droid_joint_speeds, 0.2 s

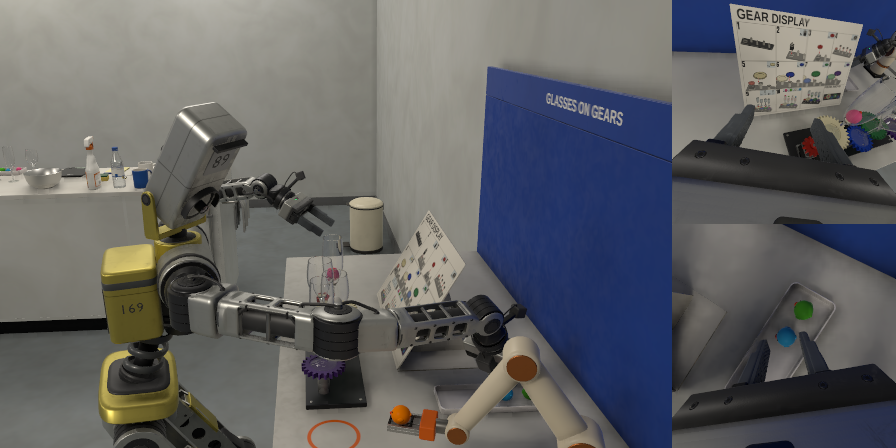R joints 90 44 -95 49 -73 59 -29, 657 -358 69, 43 25 -87, 49 -87 0, 42. L joints 118 87 -101 130 -86 42 9, 442 229 241, 69 -53 -50, -61 -79 0, 79. Torso joints 338. Base. Camera 5 -1307 769, 28 91 -31, 95 -30 -2

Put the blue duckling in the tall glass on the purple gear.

[-0.05, -0.05, 0.01, -0.09, 0.02, -0.02, -0.05, 0.62, 0.00, 0.00, 0.00, 0.00, 0.00, 0.00, 0.00, 0.28, 0.000, 0.000, 0.000, 0.00]
